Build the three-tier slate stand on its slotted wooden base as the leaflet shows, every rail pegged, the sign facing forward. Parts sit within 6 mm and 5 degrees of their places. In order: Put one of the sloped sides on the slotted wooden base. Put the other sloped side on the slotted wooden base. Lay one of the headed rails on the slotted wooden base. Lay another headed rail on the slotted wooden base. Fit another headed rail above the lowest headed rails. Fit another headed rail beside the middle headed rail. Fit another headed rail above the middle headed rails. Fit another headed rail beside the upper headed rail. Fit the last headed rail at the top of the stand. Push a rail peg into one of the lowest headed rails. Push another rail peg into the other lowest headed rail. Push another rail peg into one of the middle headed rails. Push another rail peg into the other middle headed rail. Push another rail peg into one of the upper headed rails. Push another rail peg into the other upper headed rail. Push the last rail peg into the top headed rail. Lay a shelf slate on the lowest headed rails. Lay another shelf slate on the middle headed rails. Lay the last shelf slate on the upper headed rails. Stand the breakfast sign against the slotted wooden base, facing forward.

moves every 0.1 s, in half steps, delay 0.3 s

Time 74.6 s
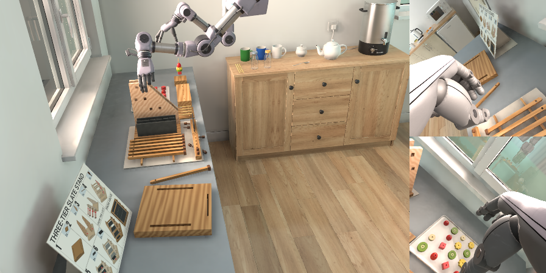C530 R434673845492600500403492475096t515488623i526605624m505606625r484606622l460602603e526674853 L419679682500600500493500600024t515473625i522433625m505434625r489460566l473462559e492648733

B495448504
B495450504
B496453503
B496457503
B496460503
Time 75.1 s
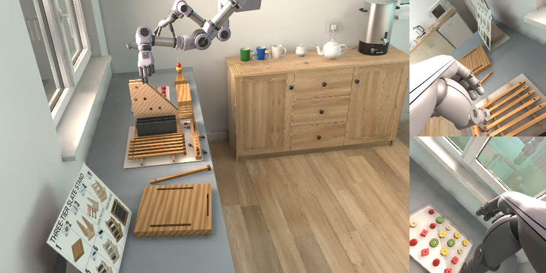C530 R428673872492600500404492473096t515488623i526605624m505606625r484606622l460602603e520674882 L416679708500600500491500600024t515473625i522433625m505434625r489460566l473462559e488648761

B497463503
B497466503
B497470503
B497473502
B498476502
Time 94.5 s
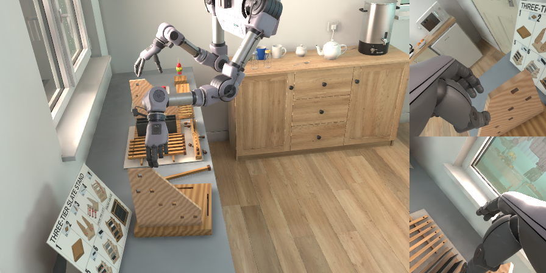C530 R422673715492600499410492458096t515488623i526605624m505606625r484606622l460602603e510674743 L444689540499600499501501600032t515477624i523430625m505429625r489460566l473462559e511656611

hold
hold
hold
hold
B500498500
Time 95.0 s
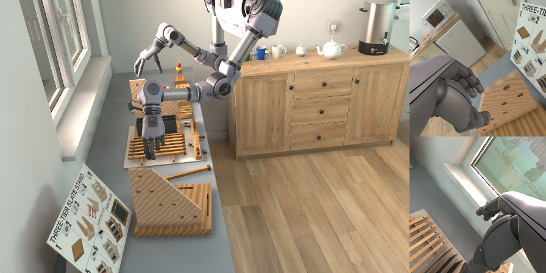C530 R422673715492600498410492458096t515488623i526605624m505606625r484606622l460602603e510674743 L442687545500600500495500600032t515477624i523430625m505429625r489460566l473462559e507655616

B498495500
B497490500
B495484500
B493478500
L499500502 B492473500
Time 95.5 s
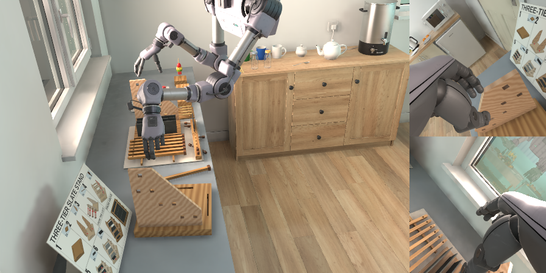C530 R421673717492600498410492458096t515488623i526605624m505606625r484606622l460602603e510674744 L442686547500600500496500600032t515477624i523430625m505429625r489460566l473462559e507654617

B490468500
B489463501
B488459501
B486454500
B485450500
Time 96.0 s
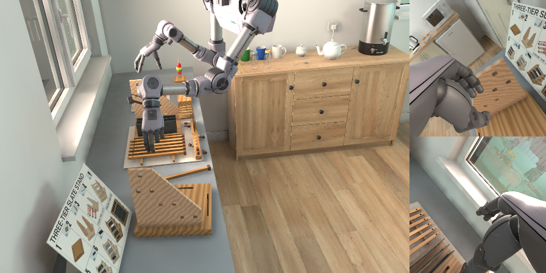C530 R420673729492600498410492458096t515488623i526605624m505606625r484606622l460602603e508674757 L440686559500600500496500600032t515477624i523430625m505429625r489460566l473462559e505654629

B484446500
B482443501
B481438501
B481437501
B480434500
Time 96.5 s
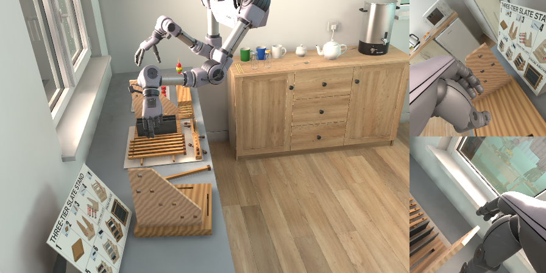C530 R416673755492600498410492458096t515488623i526605624m505606625r484606622l460602603e504674782 L437687585500600500495500600032t515477624i523430625m505429625r489460566l473462559e502654655

B479432500
B479430500
B479429501
B478428501
B478427501
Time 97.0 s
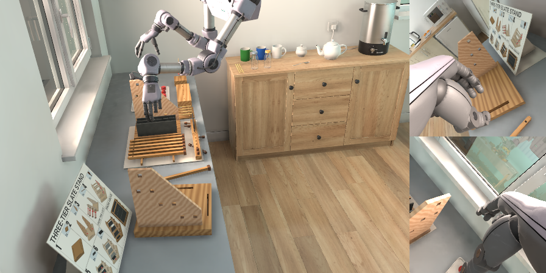C530 R411673794492600498410492458096t515488623i526605624m505606625r484606622l460602603e499674818 L432687624500600500495500600032t515477624i523430625m505429625r489460566l473462559e497654691

B478429500
B478428500
B478428501
B479430501
B479432501
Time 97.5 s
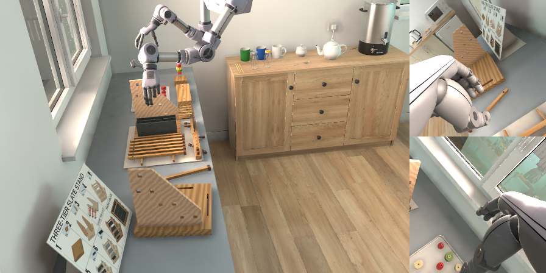C530 R405673833492600498410492457096t515488623i526605624m505606625r484606622l460602603e493674858 L426686663500600500495500600032t515477624i523430625m505429625r489460566l473462559e492654730

B480435500
B481438500
B482439500
B483444501
B484448501
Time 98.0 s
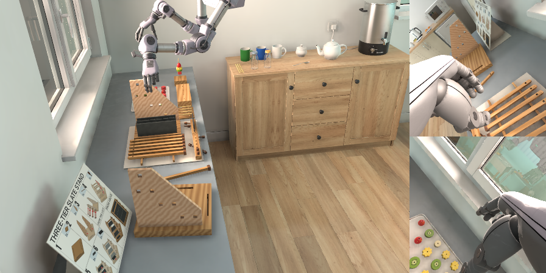C530 R399673870492600498410492457096t515488623i526605624m505606625r484606622l460602603e488674896 L421686701500600500495500600032t515477624i523430625m505429625r489460566l473462559e486654768

B485451501
B486454500
B488460500
B489464500
B491470500
